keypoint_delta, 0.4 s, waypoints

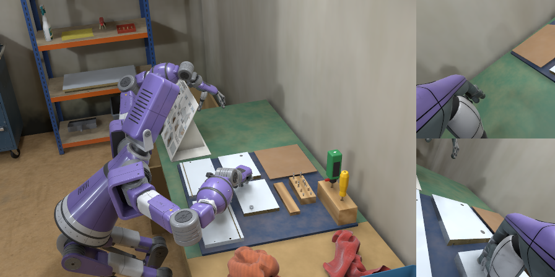R 68 1120 1594, 11 94 33, 52 -34 78, 0, tips 21 44 80, 17 48 125, 6 43 75, -10 40 66. L -47 985 2057, 0 100 0, -98 0 -19, 96, tips 15 12 123, 21 -106 124, 4 -106 125, -13 -107 122. Base. Camera 1999, -3 49 87, 100 6 0

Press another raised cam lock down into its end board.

R502488500497500498497500498t500500500i500500500m500500500r500500500 L501501500500500499499499501 B500500500
